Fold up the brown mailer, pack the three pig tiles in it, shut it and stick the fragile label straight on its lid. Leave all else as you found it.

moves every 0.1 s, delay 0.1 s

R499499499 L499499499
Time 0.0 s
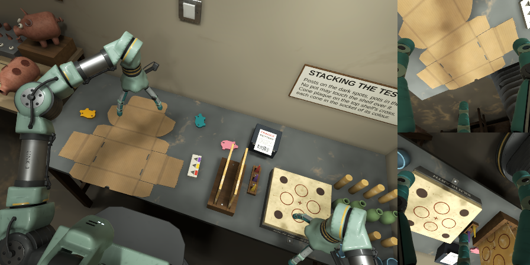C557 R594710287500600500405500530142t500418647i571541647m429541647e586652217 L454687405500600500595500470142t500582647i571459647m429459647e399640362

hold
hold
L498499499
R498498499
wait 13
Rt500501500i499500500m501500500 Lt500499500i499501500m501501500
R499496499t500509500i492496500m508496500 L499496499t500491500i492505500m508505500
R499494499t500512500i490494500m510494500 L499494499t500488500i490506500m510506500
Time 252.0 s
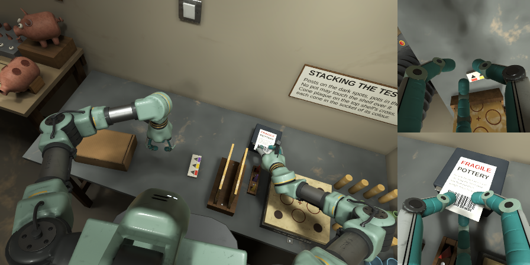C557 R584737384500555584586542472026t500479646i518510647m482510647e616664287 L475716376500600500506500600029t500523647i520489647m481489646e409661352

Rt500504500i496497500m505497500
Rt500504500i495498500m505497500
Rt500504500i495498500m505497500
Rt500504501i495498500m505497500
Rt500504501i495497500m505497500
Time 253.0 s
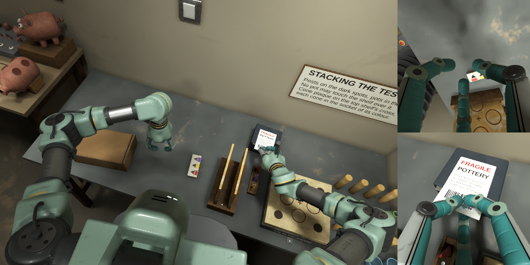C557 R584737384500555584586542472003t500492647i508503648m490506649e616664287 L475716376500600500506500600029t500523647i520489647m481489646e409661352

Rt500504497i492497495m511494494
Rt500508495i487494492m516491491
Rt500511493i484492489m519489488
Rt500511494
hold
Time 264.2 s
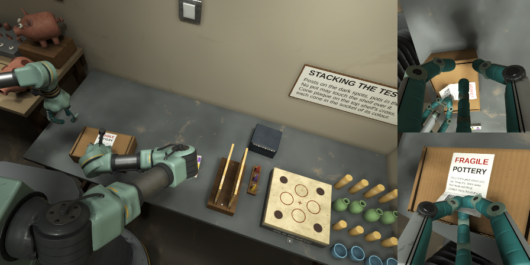C557 R413734379477575562575554462000t500492646i506502646m493504647e495676337 L380716405500600500482500598029t500523647i520489647m481489646e314659382

hold
hold
hold
hold
L513503494500503500500
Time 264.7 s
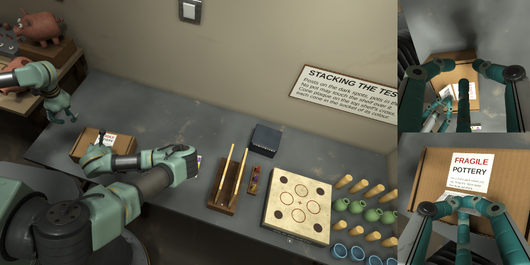C557 R414734378477575562575554462000t500492646i506502646m493504647e495676337 L380716405500600500482500598029t500523647i520489647m481489646e314659382

L528508490500506500500
L542513485500510500500
L548514484501511500500
L551515482501512500500
L551516483500512500500
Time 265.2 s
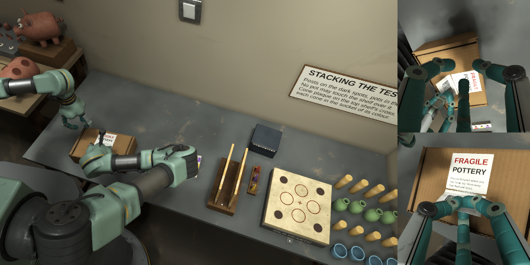C557 R414734378477575562575554462000t500492646i506502646m493503647e495676337 L398722400500600500496500600029t500523647i520489647m481489646e330663383

L548519483500512500500e548519491
L541521485500510499500e542522488
L527524490501507499500
L512525495
Ri488495493 L502521498
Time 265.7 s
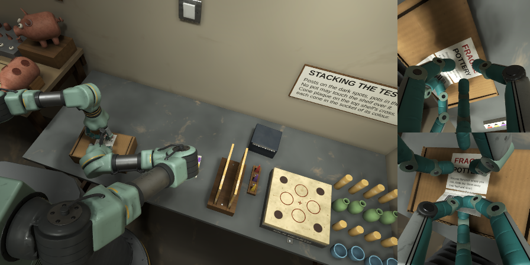C557 R414734378477575562575554462000t500492646i506502646m493503647e495676337 L414731395500600500510500600029t500523647i520489647m481489646e345670380

L498515499
L499508499
Rt500509495i487494492m514492491
Ri488495493 L499504498
Rt500510495i486494492m515491490
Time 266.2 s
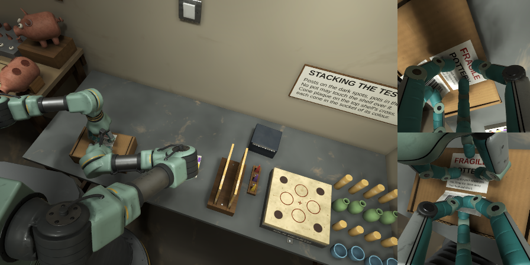C557 R414734378477575562575554462000t500492646i506502646m493504647e495676337 L414736395500600501510499599028t500522646i520488646m481489646e346674378

Rt500511494i485493490m517490489 Lt500502501
Rt500508496i488495493m513492492 Lm499499501
L499504498t500502502
Rt500506497i491496495m510494494 L500505499499499500500t500503502
Rt500502499i497499498m504498498
Rt500499500i501500500m499500500 Lm498500501
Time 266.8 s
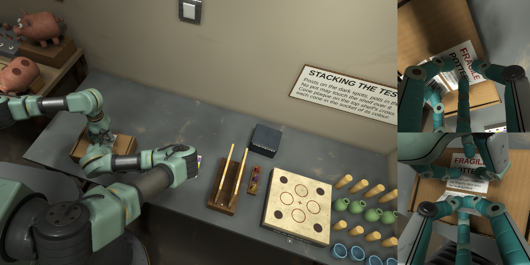C557 R414734378477575562575554462000t500492646i506502646m493504647e495676337 L414736396500600501510499600028t500521646i520488646m481488646e346674378

Rt500498500i502501500m498501500 L499505498t500505502
Rt500497500i503501500m497501500
Rt500496500i503502500m496502500 Lm497500501
Ri504503500m494503499 Lt500506502
Rt500497500i503503500m495502498
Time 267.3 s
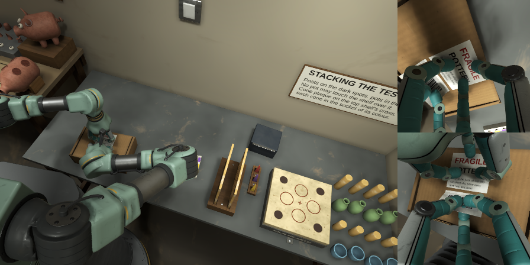C557 R414734378477575562575554462007t500488646i510504646m490507648e495676337 L415736396500600501509499600028t500521646i520488646m481488646e346674378

Ri502503500m496501498 Lt500506503
Rm498500498 Lt500507503m496500502
Ri501501500
R499497498m500499499 Li499501501
Rm501498499 Lt500508503m496500501
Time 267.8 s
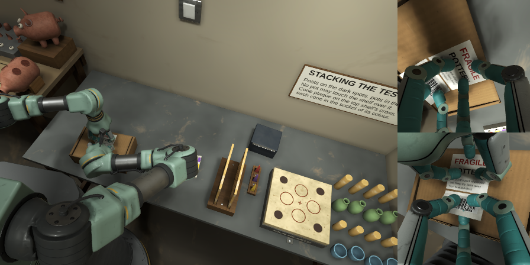C557 R414734379477575562575554463014t500486646i512507646m485509646e495676337 L415736396500600501509499600028t500521646i520488647m481488647e346674378

R500496498
Rm501497499 Lt500508503m496500501
R500497498m502497499
Lt500509503
Rm502498500 Li500499500m497499501
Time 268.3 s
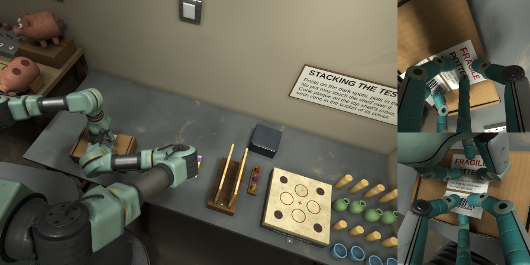C557 R414733378477575562575554463014t500486646i513507646m486508646e496676337 L415736395500600501509499600029t500522646i520489647m479489647e346674378

Rm501500501
Rm500501501
Lt500509503m498498501
hold
R500499501 Lt500510503
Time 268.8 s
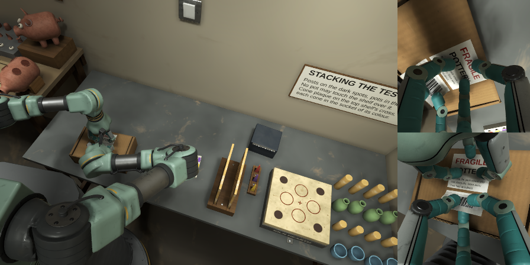C557 R414733378477575562575554462012t500486646i513507646m488507646e496675337 L415736396500600501509499600029t500522646i520489647m479489647e346674378

Li499499500
Lm499498501
Li499498500
Lt500510503
hold
Lt500511503m499497500
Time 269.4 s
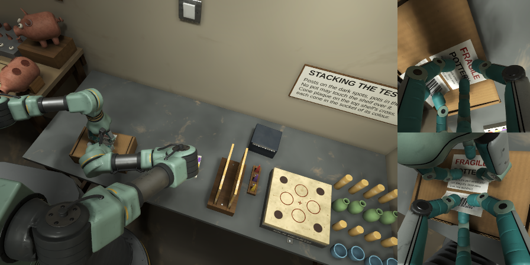C557 R414733378477575562575554462012t500486646i513507646m488507646e496675337 L415736396500600501509499600029t500522646i519488647m479489647e346674378

R499500498 Li501499499
R499500496
R498499492
R497498488 Lt500506502i500501500m500499500
R496497485 Lt500498500i495504499m505503498
R496497484 Lt500492497i489507495m511507495
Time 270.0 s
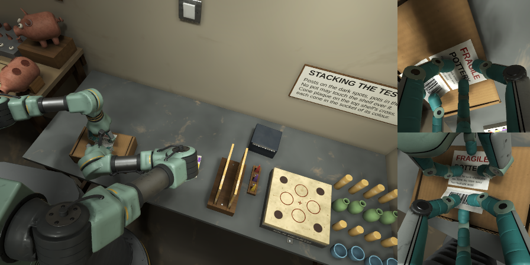C557 R413733376477575562575554463012t500486646i513507646m488507646e495676336 L415736395500600501509499600031t500523646i520487646m479488646e346674378

R495495483 Lt500488495i484510492m517510492
R494493481 Lt500503502i504498502m497499502
R500489480 Lt500508504
R511484480500500499500 Lt500513506m489494505
R526484486496500498500 Lt500513505i508496503m492495503
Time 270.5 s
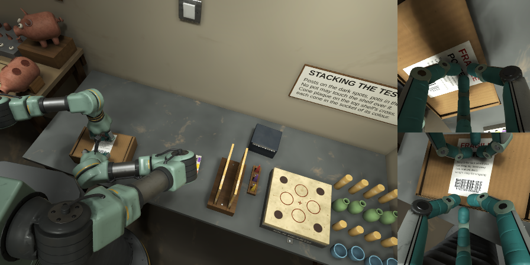C557 R412731368477575562575554463012t500486646i513507646m488507646e495680334 L415737396500600501509499600014t500515643i513492644m487493644e346675378

R539487495490500496500 Lt500513505i507496503m494496503
R547490503485500495500 L499499500t500513505m494496503
R550492507483500494500 L498492500i506496503
R550492508482500494500 L501489499t500511504
R550492507482500494500 L506490498i500500499m500500499
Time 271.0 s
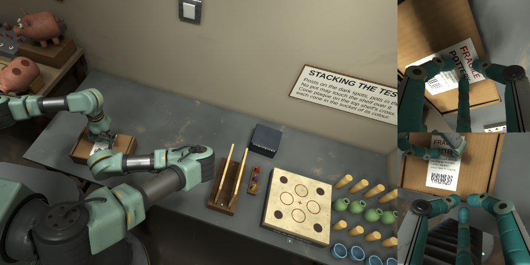C557 R430726366482585550578543455012t500486646i513507646m488507646e508664331 L415735395500600501509499600034t500525648i521488647m478488648e346674378

R548492506483500494500 L509497496t500496499i498501499m502501499
R545493505484500495500 L506509496t500492497i497502499
R534495504488500496500 L501513498
R518496503493500498500 L498509499m501501500
L498501498
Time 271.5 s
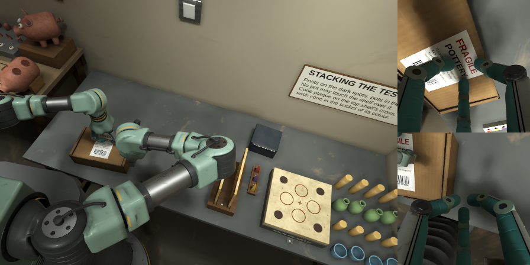C557 R452723369490596525582523447013t500486646i513507646m488507646e518645326 L418736395500600501509499600032t500524647i520488647m479488647e349674378

R500499500499500499500 L498493498t500498500
L491489496m501500500
L479489492t500497500
L474499490t500499500
L482510492
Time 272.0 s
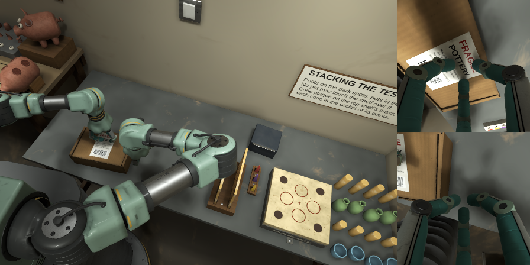C557 R453723370491597524582521446013t500486646i513507646m488507646e518644326 L415733394500600501509499600030t500523647i520489647m480488647e346673379

R498499499 L492514496t500501500
L499509500
L499501499
L499493499
L504489494t500503501i500499500
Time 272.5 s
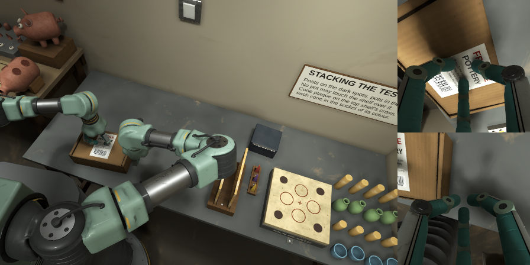C557 R453723369491597524582521446013t500486646i513507646m488507646e518645326 L411736392500600501509499600029t500522646i520489647m480488647e342674378

L513489485
L516498480t500501500
L511509485t500499500
L504514493
hold
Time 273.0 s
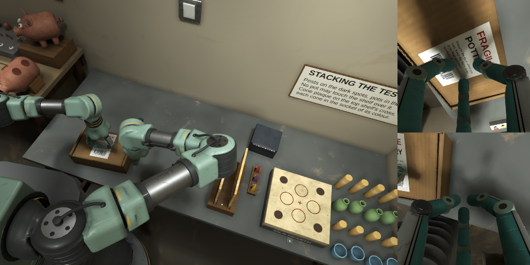C557 R453723369491597524582521446013t500486646i513507646m488507646e518644326 L416736387500600500509500600030t500523647i520488647m480488647e346675378

L498501499e502505497
L498492499
L491488497t500501501
L480489493t500501500
L475499490
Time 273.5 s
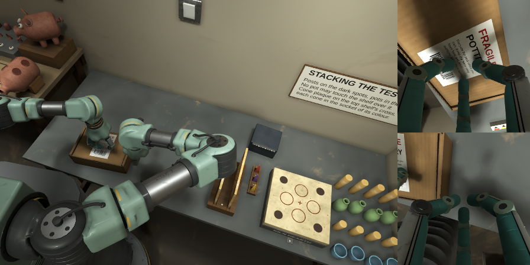C557 R453724370491597524582521446013t500486646i513507646m488507646e518644326 L415734387500600500509500600030t500523647i520488647m480488647e343674379

L482510493
L492514497
L498510499
L499500499
L499492499i500501500
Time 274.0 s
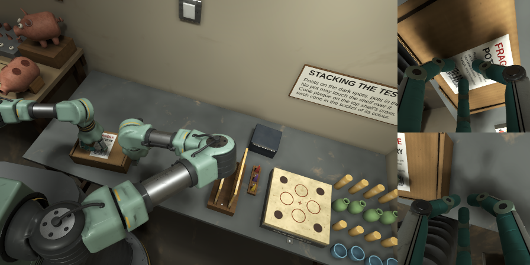C557 R453723369491597524582521446013t500486646i513507646m488507646e518644326 L409736385500600501509499600030t500522646i520488647m480488647e339676378

L504488494
L513488484
L516498480
L511510486
L504515494
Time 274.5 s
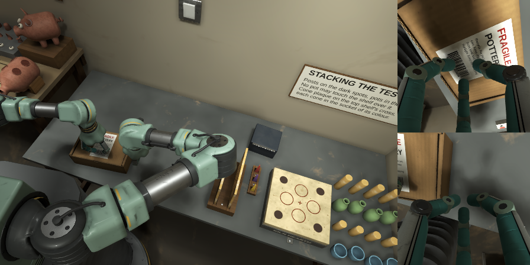C557 R453723370491597524582521446013t500486646i513507646m488507646e518644326 L413734381500600500509500600030t500524647i520489647m480488647e343674379

L499511498
L498500499
L498491499
L492487501i500499500e495495504
L482488503
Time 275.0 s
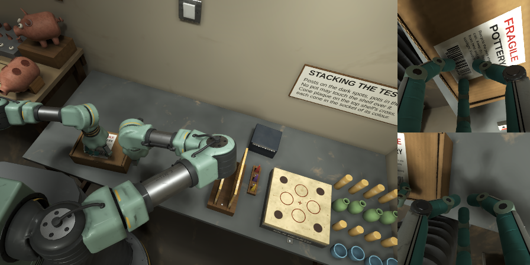C557 R453723370491597524582521446013t500486646i513507646m488507646e518644326 L414736379500600500509500600030t500523646i520489647m480488647e344675378

L478499503
L484511503
L493515501
L499510499
L500505498
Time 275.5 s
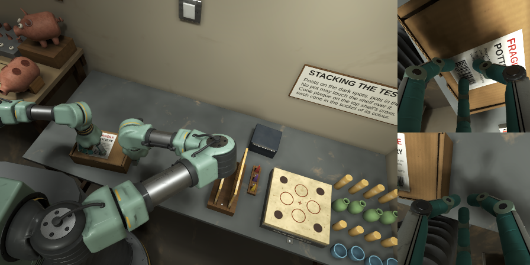C557 R453723369491597524582521446013t500486646i513507646m488507646e518644326 L408736381500600501509499600030t500522646i520488647m480488647e338677377

hold
Lt500501501
hold
Li499501500m499501500
hold
Lt500502502
hold
R499498499
Lt500503502
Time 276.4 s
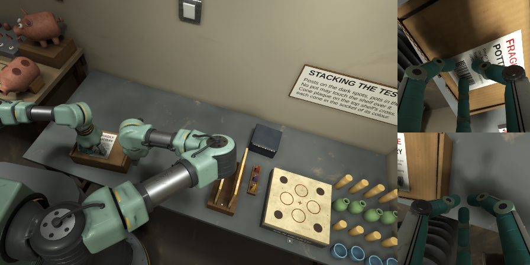C557 R453723369491597524582521446013t500486646i513507646m488507646e518645326 L408736381500600502509498600028t500521646i519489646m480489646e338677377

Lt500504502
Lm499501501
hold
Lt500505503i501500501
R499499500 L499503498m499500501
L499491498t500505503
L496477499t500506502i500499500
L484465503t500503500i500500499
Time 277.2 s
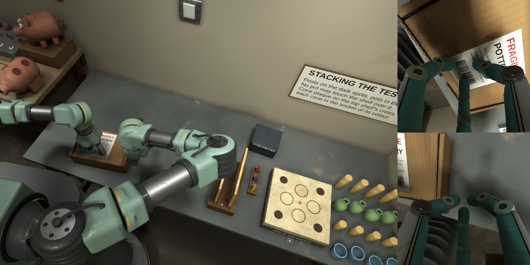C557 R453723370491597524582521446013t500486646i513507646m488507646e518645326 L408735381500600501509499600031t500525649i520489647m479489647e338676378

L469462505t500498498m501499499
L456466508
L451471509t500497499e455481504
L450473510
L451474510
